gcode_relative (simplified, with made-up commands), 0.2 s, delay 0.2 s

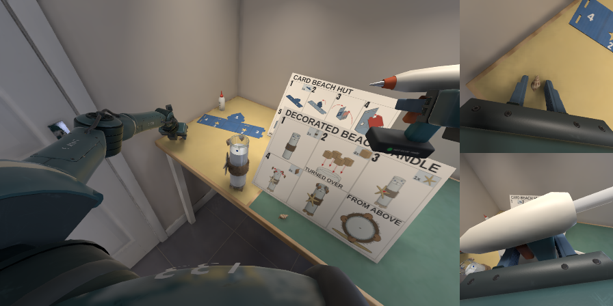R 538 -150 396, 88 24 -42, 26 -96 1, 56. L 627 559 15, 49 20 -85, 37 -93 0, 32. Base. Camera 104 37 567, 65 32 -69, 44 -90 0

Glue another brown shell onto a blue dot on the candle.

T1 G91 G1 X0.0 Y0.0 Z0.0 A0.0 B0.0 C0.0 S53.6
T2 G91 G1 X0.1 Y-0.2 Z2.0 A0.0 B0.0 C0.0 S32.1
